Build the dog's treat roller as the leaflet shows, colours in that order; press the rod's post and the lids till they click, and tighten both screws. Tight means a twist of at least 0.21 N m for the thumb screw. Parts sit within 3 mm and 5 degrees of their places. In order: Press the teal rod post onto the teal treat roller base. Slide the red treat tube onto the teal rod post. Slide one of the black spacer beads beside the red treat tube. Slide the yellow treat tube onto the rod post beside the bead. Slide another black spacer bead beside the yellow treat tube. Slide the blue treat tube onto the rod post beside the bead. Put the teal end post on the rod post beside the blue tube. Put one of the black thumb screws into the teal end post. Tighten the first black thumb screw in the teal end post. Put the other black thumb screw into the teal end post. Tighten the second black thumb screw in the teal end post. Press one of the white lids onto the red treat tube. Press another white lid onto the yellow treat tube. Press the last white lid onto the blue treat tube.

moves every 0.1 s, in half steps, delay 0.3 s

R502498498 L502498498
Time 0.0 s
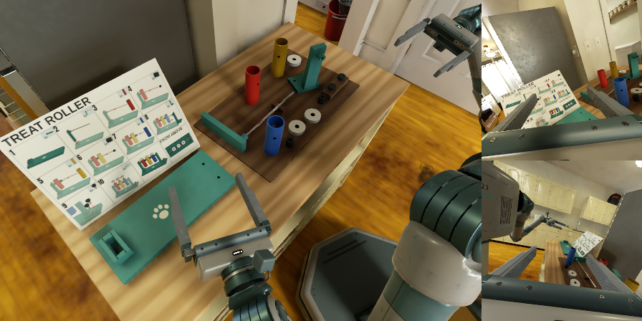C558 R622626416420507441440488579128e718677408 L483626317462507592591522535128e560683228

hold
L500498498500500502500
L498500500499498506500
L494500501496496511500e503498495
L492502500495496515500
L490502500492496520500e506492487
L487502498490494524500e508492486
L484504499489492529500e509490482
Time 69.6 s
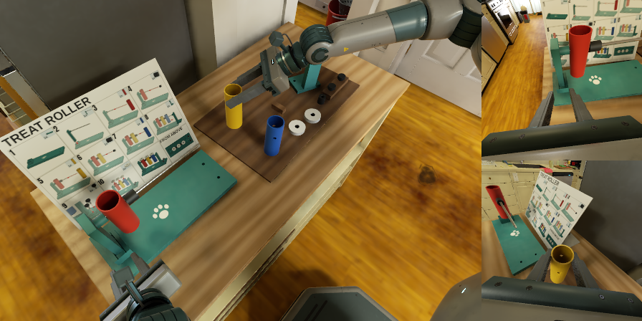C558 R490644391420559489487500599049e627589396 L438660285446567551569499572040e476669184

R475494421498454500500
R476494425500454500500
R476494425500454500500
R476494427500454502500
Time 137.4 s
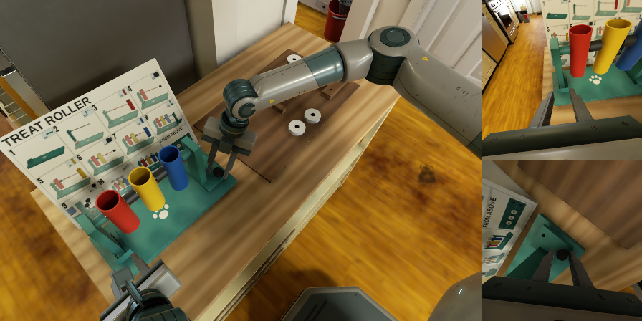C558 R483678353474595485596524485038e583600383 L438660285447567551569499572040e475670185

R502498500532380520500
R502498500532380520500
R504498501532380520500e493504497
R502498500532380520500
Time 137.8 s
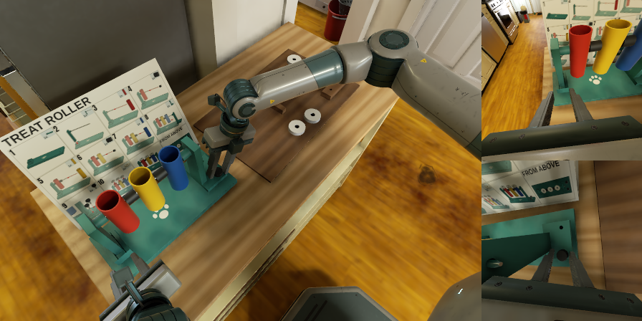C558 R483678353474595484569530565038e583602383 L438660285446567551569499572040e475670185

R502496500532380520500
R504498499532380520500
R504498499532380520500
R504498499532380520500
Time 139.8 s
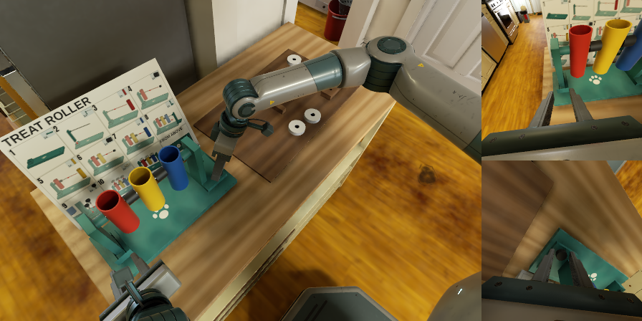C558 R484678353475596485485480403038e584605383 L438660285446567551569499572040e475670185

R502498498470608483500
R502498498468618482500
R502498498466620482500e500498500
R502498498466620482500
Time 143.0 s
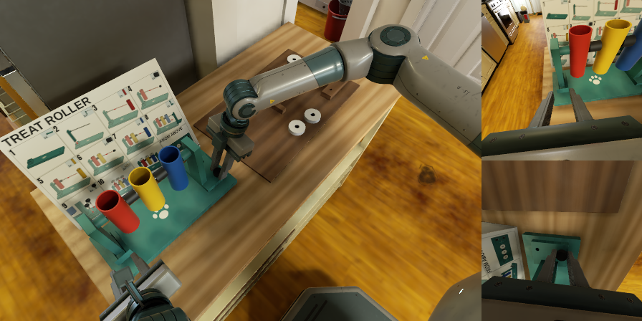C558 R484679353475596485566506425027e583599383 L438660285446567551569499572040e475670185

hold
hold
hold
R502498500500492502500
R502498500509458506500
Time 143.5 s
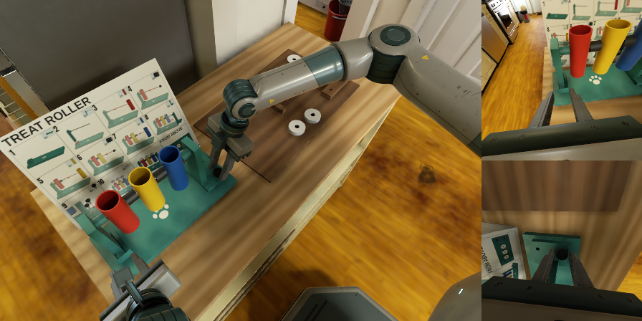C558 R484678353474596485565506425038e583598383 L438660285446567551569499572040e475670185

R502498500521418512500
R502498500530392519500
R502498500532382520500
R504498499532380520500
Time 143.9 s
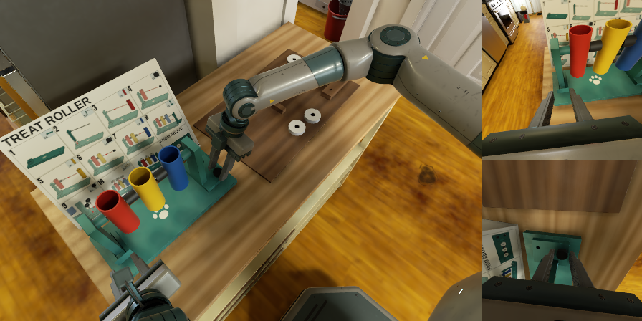C558 R483678353474595484575509435038e583599383 L438660285446567551569499572040e475670185

R504498499532380520500
R502498502532380520500e498504498
R502498502532380520500
R502498500532380520500
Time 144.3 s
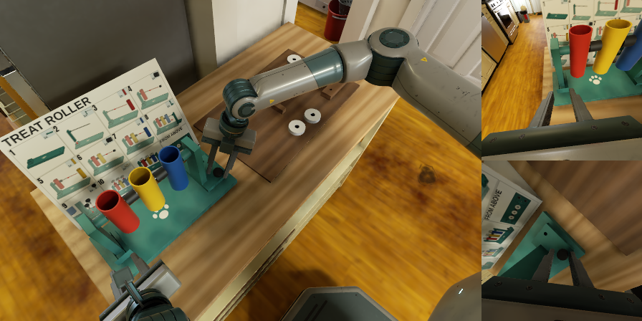C558 R483678353474595484597525494038e583601383 L438660285446567551569499572040e475670185

R504498499532380520500
R504498499532380520500
R504498499532380520500
R502498500532380520500
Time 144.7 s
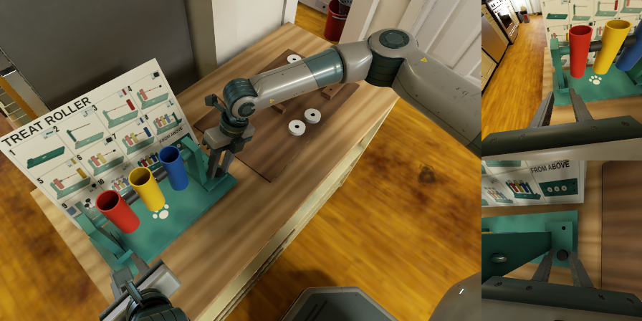C558 R483678353474595484563529572038e583602383 L438660285446567552569499572040e475669185

R502498500532380520500
R502498500532380520500
R502498500532380520500
R502498500532380520500
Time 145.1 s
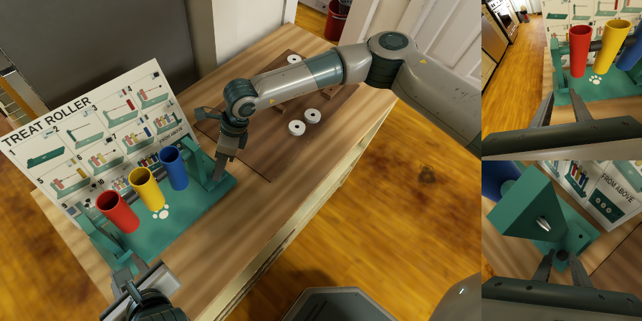C558 R484678353474595484492514599038e584603383 L438660285446567551569499572040e475669185

R504498499532380518500e495502497
R504498499532380518500
R502496500532380520500
R502496500532380520500
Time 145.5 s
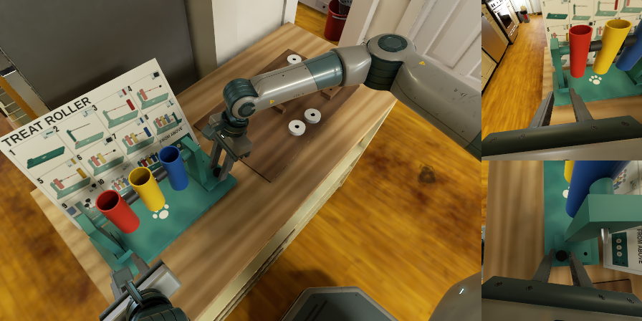C558 R483678353474595484433494574038e584604383 L438660285446567551569499572040e475669185

R502498500532380520500
R504498499532380518500
R502500500532380518500
R502498500532380520500
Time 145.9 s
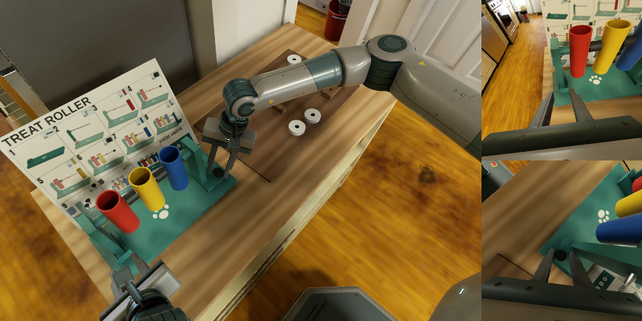C558 R484678353475595484403475507038e583604383 L438660285446567551569499572040e475669185

R502498500532380520500e498502498
R504498501532380520500
R504498501530386519500
R504498499521420512500
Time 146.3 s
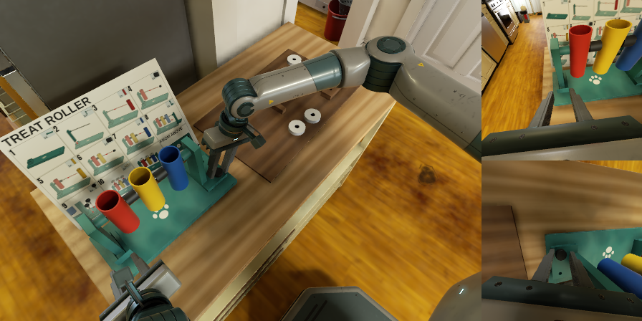C558 R483678353475596484430471435038e583605383 L438660285446567551569499572040e475669185

R502498500509468506486
R502498500493530495500
R502498500479580488500
R502498498470608481500e491496496
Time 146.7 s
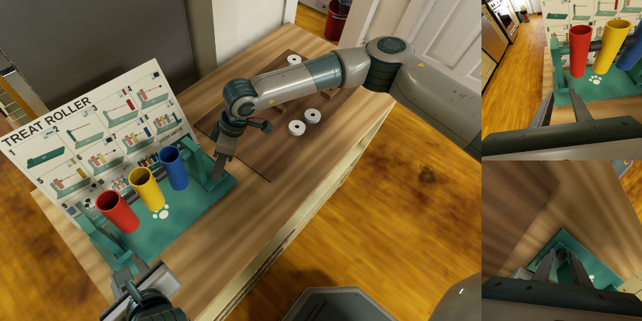C558 R484678353475595484490481402038e584605383 L438660285446567551569499572040e475669185

R502498498468618482500
R502498498466620482500
R501498496466620482500
R501498496466620482500
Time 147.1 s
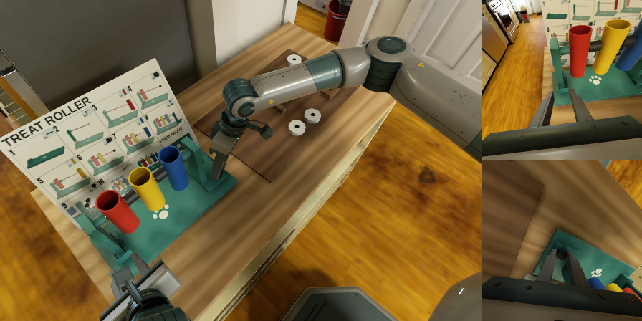C558 R484678353475596485456475414028e583605383 L438660285446567551569499572040e475669185

R501498496466620482500
R499498496466620482500e498498498
R499496496466620482500
R499496496466622482500
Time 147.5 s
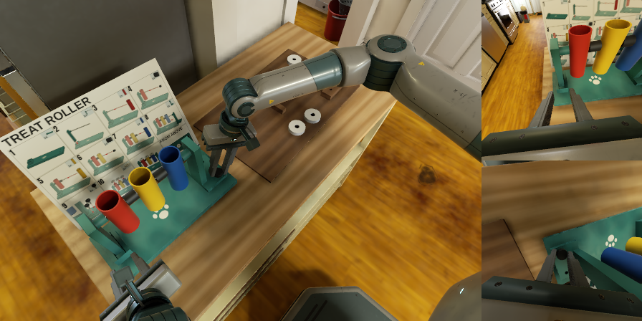C558 R484678354475596485408472473028e583604383 L438660285446567551569499572040e475669185

R497496496468622482500
R497498496468620482500
R498498498466620482500
R498496498466620482500e500496500
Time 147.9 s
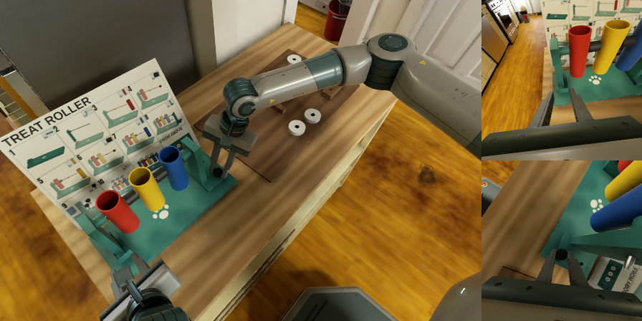C558 R484678353475596484413486548027e583604383 L438660285446567551569499572040e476669185

R498496498466622482500
R498496498468620482500
R498496498466620482500
R500498498466620482500
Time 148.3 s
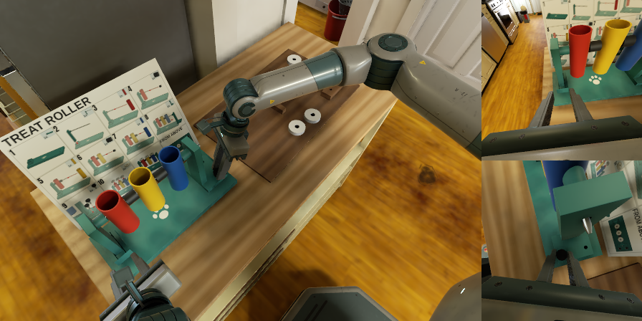C558 R484678353475595484469508595027e583603383 L438660285446567551569499572040e475669185

R500498498466622482500
R500500498466622482500
R499500496466622482500e498494498
R499500496466620484500
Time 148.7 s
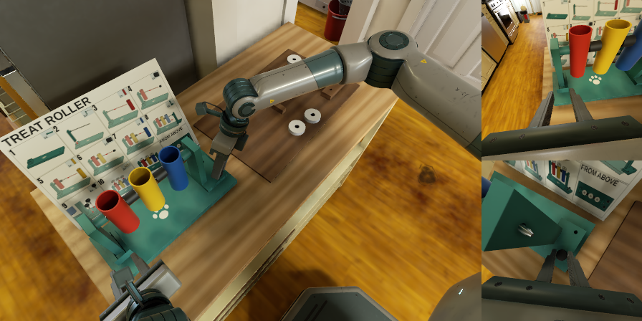C558 R484678353475596485543525587028e583602383 L438660285446567551569499572040e475670185

R499500496466620484500
R497500496468620482500
R497500496468620480500
R497498496468620480500
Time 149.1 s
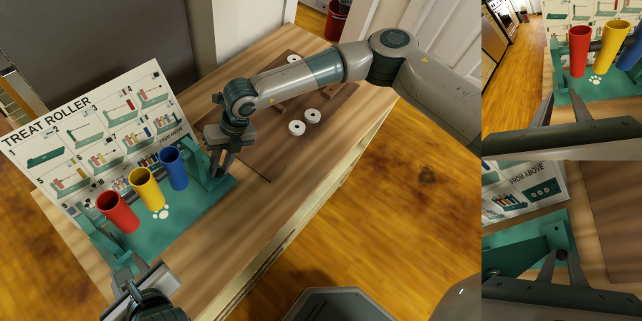C558 R484678353475596485592529528028e583600383 L438660285446567551569499572040e475670185

R498498498468614484500
R498498498478580490500
R498496498489540496500
R498496498
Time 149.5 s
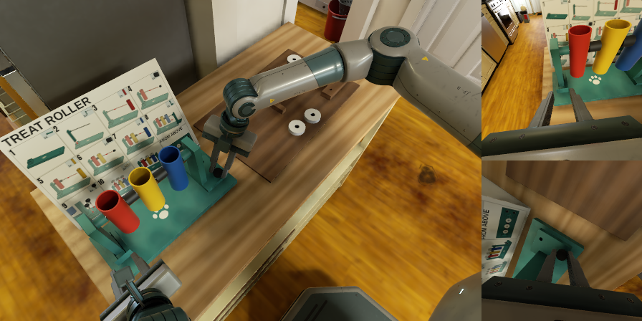C558 R484678353475596485587515453027e583600383 L438660285446567551569499572040e475670185

hold
hold
R502498500500500500500
hold
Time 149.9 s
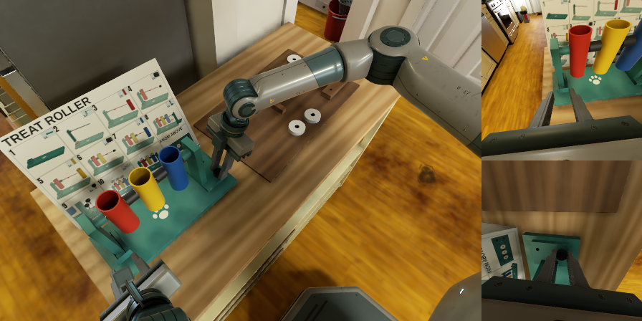C558 R484678353475596485566505425026e583599383 L438660285446567551569499572040e475670185

hold
hold
R502498500500500500500
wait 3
R502498500500500500512
R502498500500500502500
R500498498
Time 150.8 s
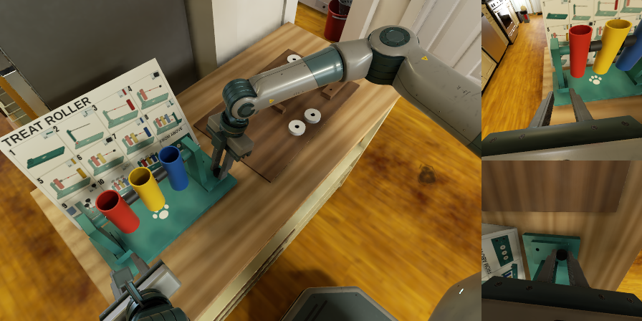C558 R484678353476596485565505424026e583599383 L438660285446567551569499572040e475670185

R500498498505474507500
R500498498517432513500
R502498500526400518500
R502498500530384519500
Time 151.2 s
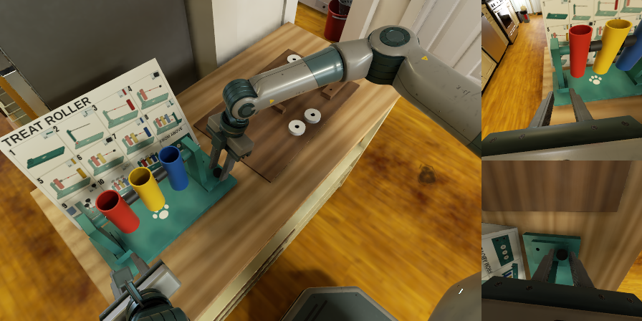C558 R484678353475596485566506425038e583599383 L438660285446567551569499572040e475670185

R502498500532380520500
R502498500532380520500
R504498499532380520500
R504498499532380520500
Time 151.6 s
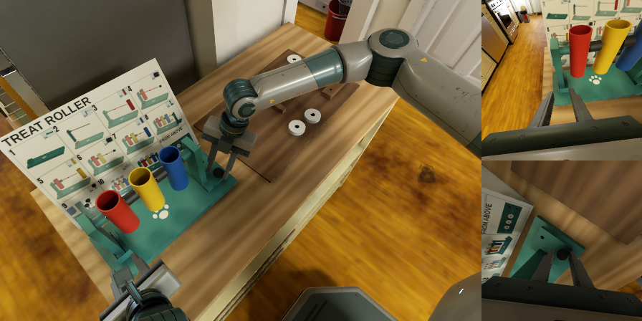C558 R484678353474595484595522477038e583601383 L438660285446567551569499572040e475670185

R502498500532380520500e498502498
R502498500532380520500
R502498500532380520500
R502498500532380520500
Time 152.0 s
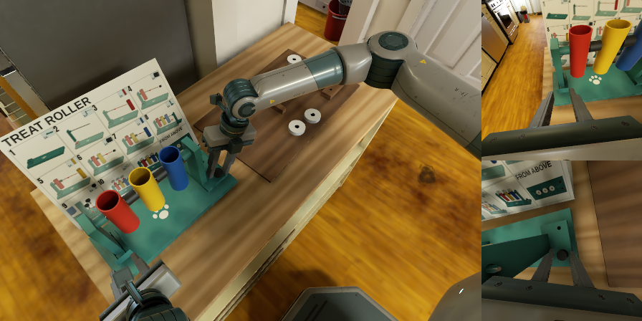C558 R484678353474595484580530552038e583602383 L438660285446567551569499572040e475670185

R502498500532380520500
R504498499532380520500
R504498501532380520500
R504498501532380520500
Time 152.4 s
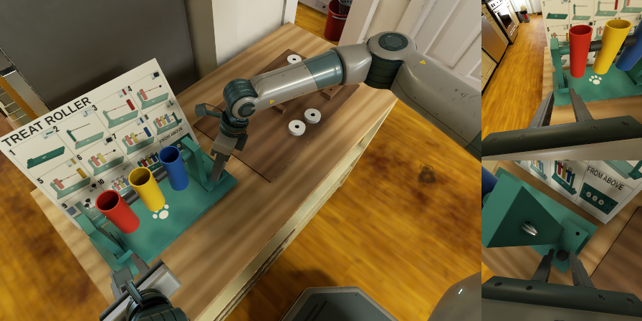C558 R483678353474595484509519598038e583603383 L438660285446567551569499572040e475670185

R502498500532380520500e495504497
R502498500532380518500
R502498500532380518500
R504500499532380520500
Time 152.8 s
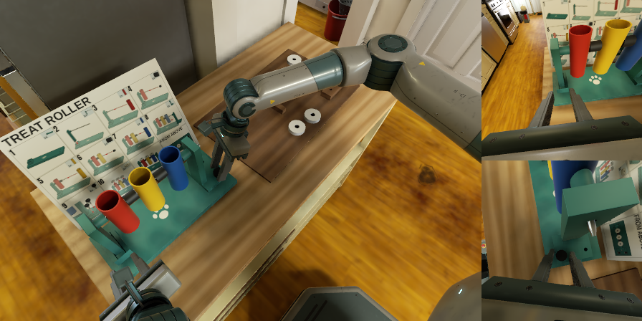C558 R484678353474595484446500584038e584604383 L438660285446567551569499572040e475670185

R502498500532380520500
R502498500532380520500
R502498500532380518500
R504498499532380518500
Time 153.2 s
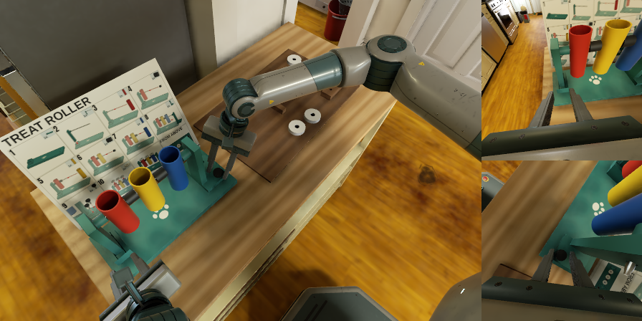C558 R484678353475595484404477514038e584605383 L438660285446567552569499572040e476669185

R504498499532380520500
R502498500532380520500
R502498502532380520500e496496499
R502498500532380520500
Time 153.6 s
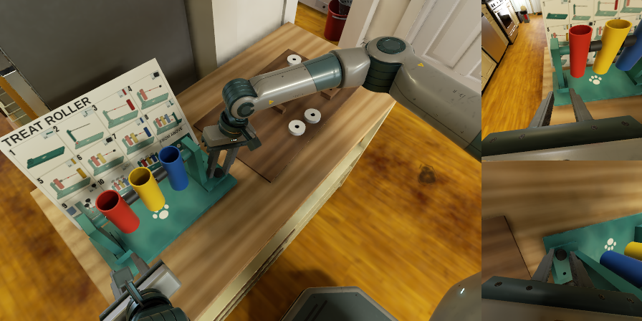C558 R484678353475596484419470449038e583605383 L438660285446567551569499572040e476669185

R502496500525406516500
R504496499514446510486
R504496499500506498500
R504498499484562489500
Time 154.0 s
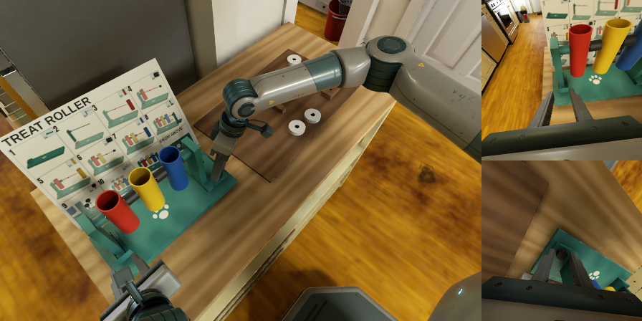C558 R484678353475595484486480403038e583605383 L438660285447567551569499572040e475670185

R504498499474600482500
R504500499468616482500
R504500497466620482500
R502500498466620482500
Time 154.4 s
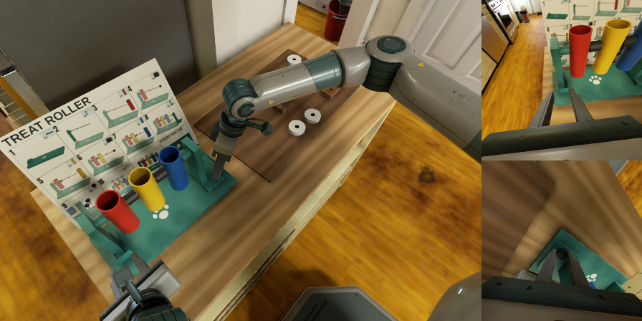C558 R484678353475596485471478407028e583605383 L438660285446567551569499572040e475670185

R501500496466620482500
R501500496466620482500e498500498
R499500496466620482500
R499500496466620482500
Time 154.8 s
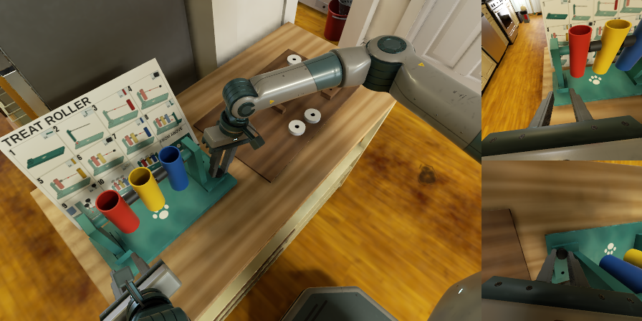C558 R484678354475596485415471457028e583605383 L438660285446567551569499572040e475670185

R499500496466620482500
R497498496468620482500
R497498496468620482500e498494498
R497496496468620482500
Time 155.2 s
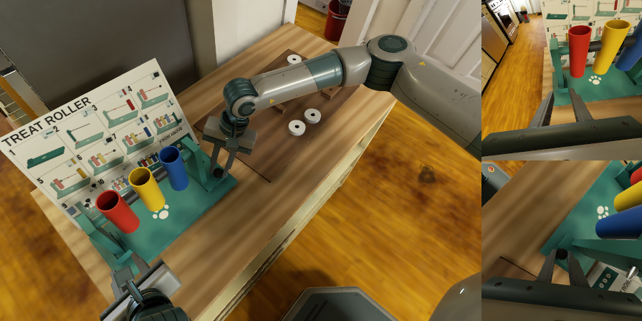C558 R484678354475596484407481532027e584604383 L438660285446567552569499572040e475669185

R498496498466622482500
R498496498466622482500
R498498500468622482500
R498498500468620482500
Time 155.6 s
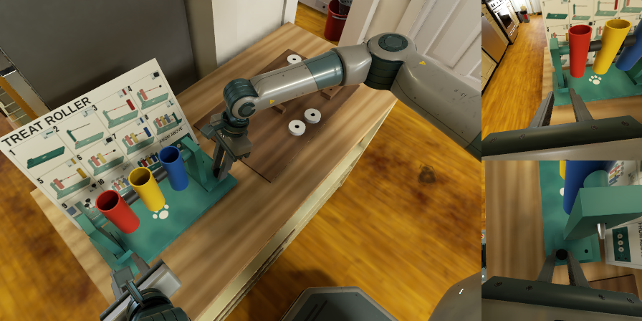C558 R484678353475596484453503588027e583603383 L438660285446567551569499572040e475670185

R500500500468620482500
R500500498466620482500
R500502498466622482500
R500502498466622482500e493496497
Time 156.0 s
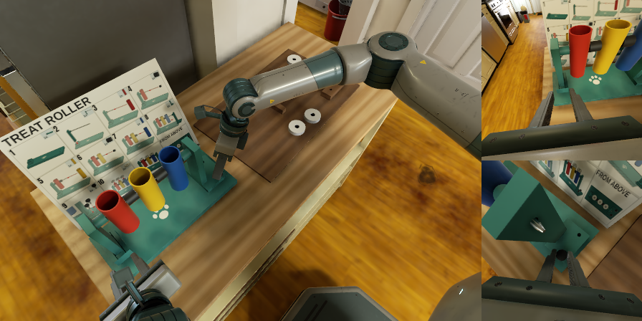C558 R484678353475596484527522594027e583603383 L438660285446567551569499572040e475670185

R500502498468620482500
R499502496468620482500
R499500496468620482500
R497500496468620482500
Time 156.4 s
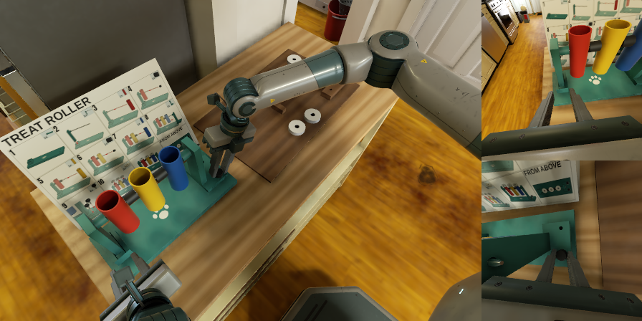C558 R484678353475595485589529535027e583601383 L438660285446567552569499572040e475669185

R497500496466620482500
R497498496468620482500
R498498498475596486500
R498498498484556493500
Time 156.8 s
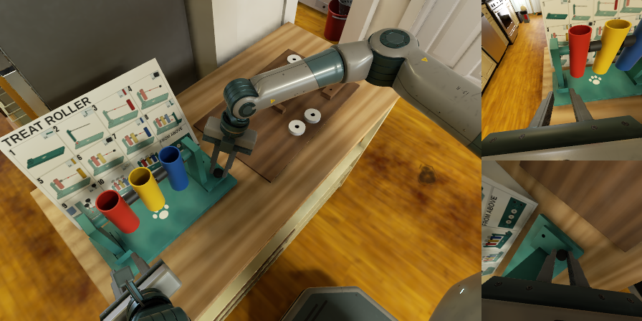C558 R484678353475596485590517460027e583601383 L438660285446567551569499572040e475669185

hold
hold
hold
R502498500500500500500
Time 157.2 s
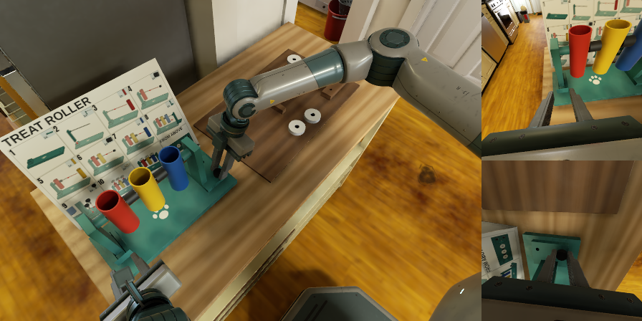C558 R484678353475596485565505425026e583601383 L438660285446567551569499572040e475669185

hold
hold
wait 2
R500498498500500502511
R498498498500498502500
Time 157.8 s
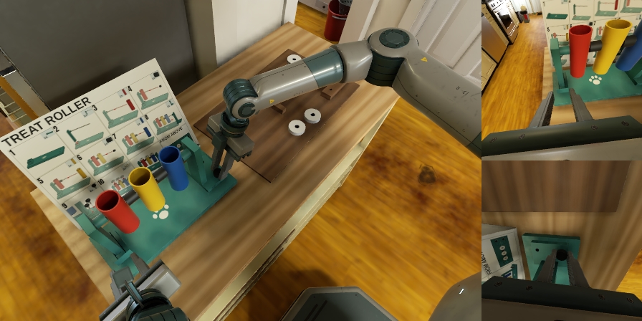C558 R484678353475596485565505424026e583601383 L438660285446567551569499572040e475669185

R498498498500498502500
hold
R502498500505482505500
R502498500516442511500
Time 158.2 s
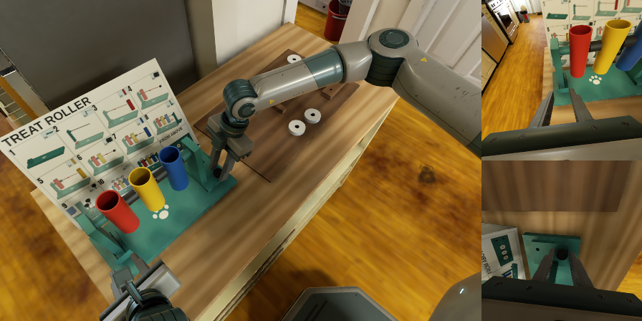C558 R484678353475596485566505425037e583601383 L438660285446567551569499572040e475669185

R502498500525406516500
R502498500530386519500
R504498499532382518500
R504498499532380520500
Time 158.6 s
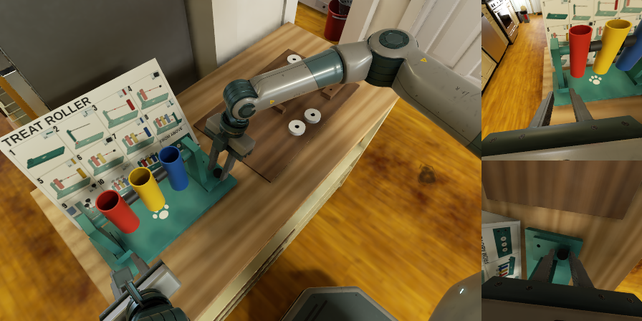C558 R483678353474595485579512440037e583601383 L438660285446567551569499572040e475669185

R502498500532380520500
R502498500532380520500
R502498500532380520500e498502498
R502498500532380520500
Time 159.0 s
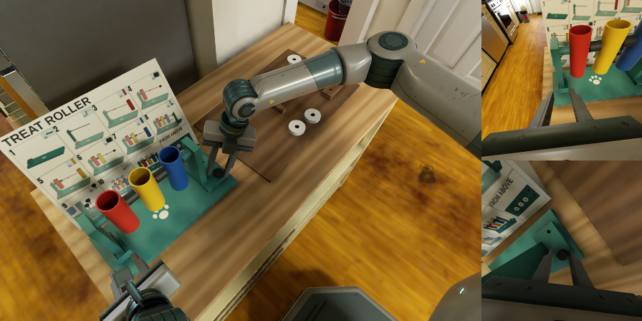C558 R484678353474595484595528512037e583602383 L438660285446567551569499572040e475669185

R502498500532380520500
R504498499532380520500
R504498499532380520500
R504498501532380520500
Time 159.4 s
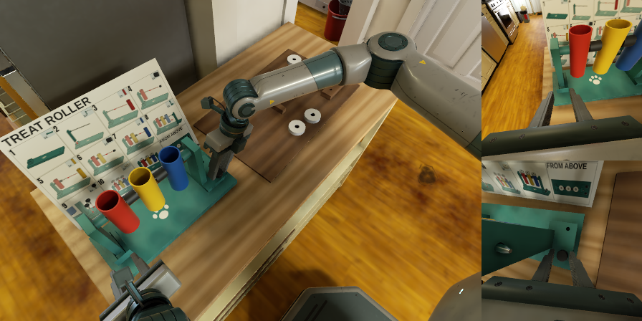C558 R483678353474595484549527583037e583603383 L438660285446567551569499572040e475670185

R502498500532380520500
R502498500532380520500
R502498500532380520500
R504498499532380518500e495500497
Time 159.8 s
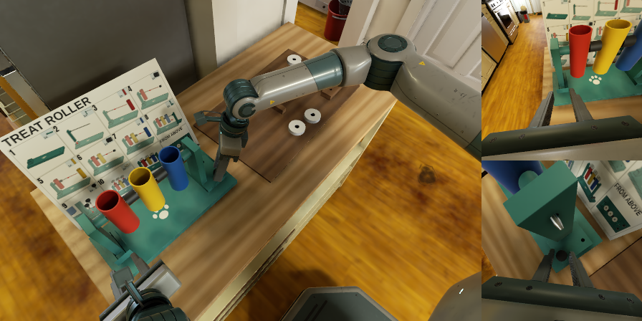C558 R484678353474595484485512598037e584604383 L438660285446567551569499572040e475669185

R504498499532380518500
R502498500532380520500
R502498500532380520500
R502498500532380520500
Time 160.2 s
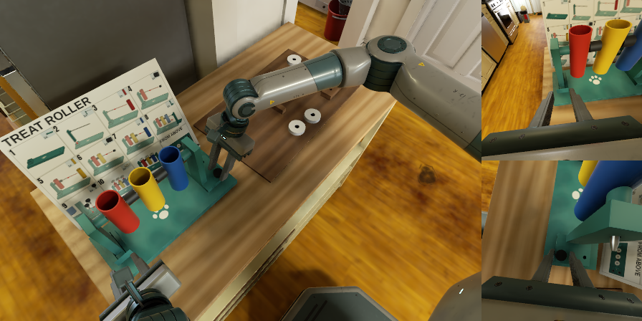C558 R484678353475595484417487554037e583604383 L438660285446567552569499572040e475669185

R504498499532380518500
R504498499532380518500
R502498500532380520500
R502498500532380520500e498498498
